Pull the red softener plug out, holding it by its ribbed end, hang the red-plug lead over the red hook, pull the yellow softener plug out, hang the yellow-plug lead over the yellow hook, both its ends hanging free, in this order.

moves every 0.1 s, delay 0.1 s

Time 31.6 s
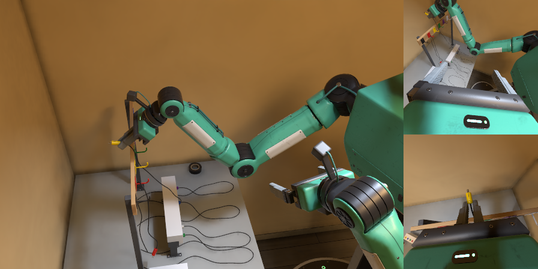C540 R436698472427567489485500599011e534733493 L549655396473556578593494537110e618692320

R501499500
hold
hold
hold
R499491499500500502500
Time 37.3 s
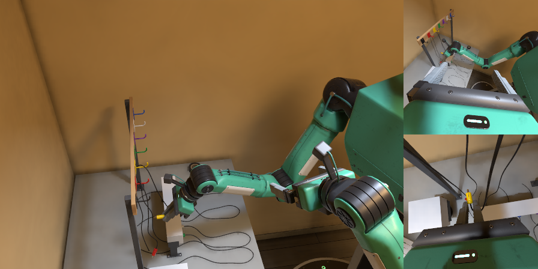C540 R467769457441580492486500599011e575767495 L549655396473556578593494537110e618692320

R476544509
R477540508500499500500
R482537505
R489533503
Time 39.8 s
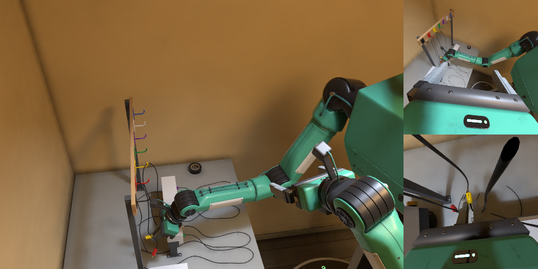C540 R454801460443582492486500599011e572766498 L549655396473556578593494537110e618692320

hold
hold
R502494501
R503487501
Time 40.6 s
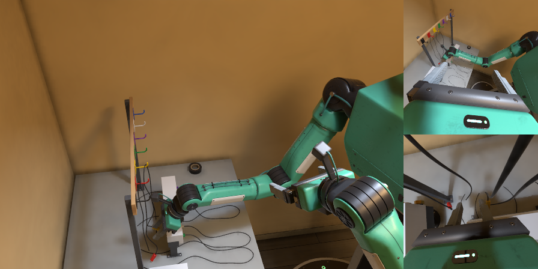C540 R457792461443582492485500599039e573767499 L549655396473556578593494537110e618692320

R538465506500500500516
R545471506
R547474506500501500508
R547477507
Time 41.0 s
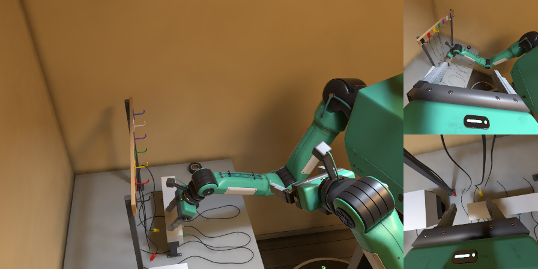C540 R472777463443582492485500599072e582770501 L549655396473556578593494537110e618692320

R539481506
R528487504
R516492502
hold
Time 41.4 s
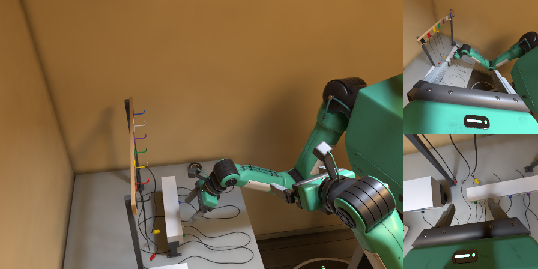C540 R488769466443582492486500599080e591773503 L550655396473556578593494537110e618692320

R502499501
R501499501
hold
hold
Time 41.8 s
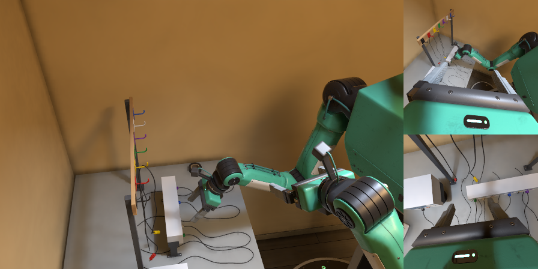C540 R490768466443582492486500599080e592773503 L549655396473556578593494537110e618692320

hold
hold
hold
hold
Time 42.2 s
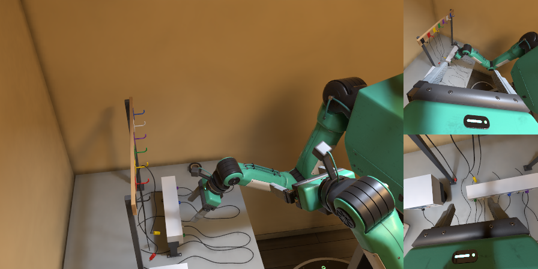C540 R490768466443582492486500599080e592773503 L549655396473556578593494537110e618692320

hold
hold
hold
hold
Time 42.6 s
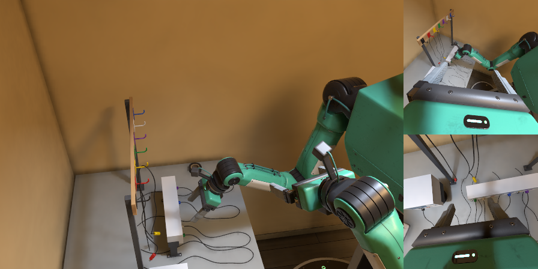C540 R490768466443582492486500599080e592773503 L549655396473556578593494537110e618692320

hold
hold
hold
hold
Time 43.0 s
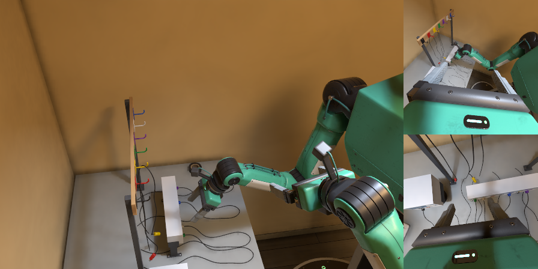C540 R490768466443582492486500599080e592773503 L549655396473556578593494537110e618692320

hold
hold
hold
hold
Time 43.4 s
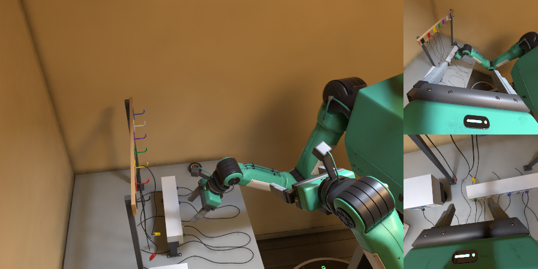C540 R490768466443582492486500599080e592773503 L549655396473556578593494537110e618692320

hold
hold
hold
hold
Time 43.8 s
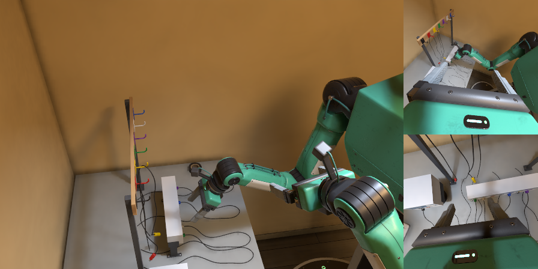C540 R490768466443582492486500599080e592773503 L549655396473556578593494537110e618692320

hold
hold
hold
hold
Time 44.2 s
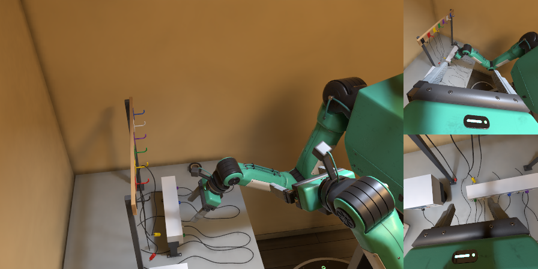C540 R490768466443582492486500599080e592773503 L549655396473556578593494537110e618692320

hold
hold
hold
hold
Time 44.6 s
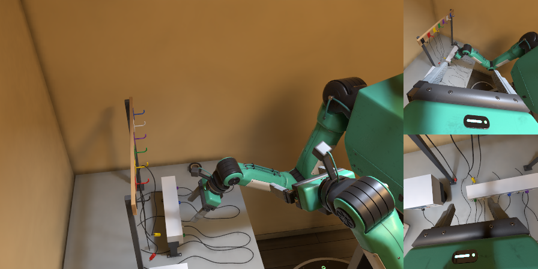C540 R490768466443582492486500599080e592773503 L549655396473556578593494537110e618692320

hold
hold
hold
hold
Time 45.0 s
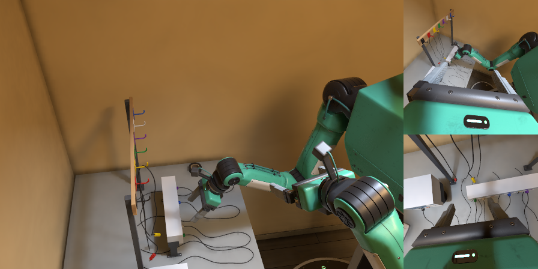C540 R490768466443582492486500599080e592773503 L549655396473556578593494537110e618692320

hold
hold
hold
hold
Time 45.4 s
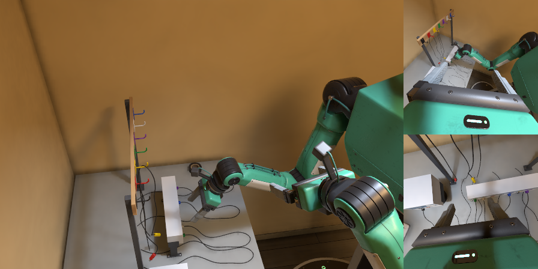C540 R490768466443582492486500599080e592773503 L549655396473556578593494537110e618692320

done
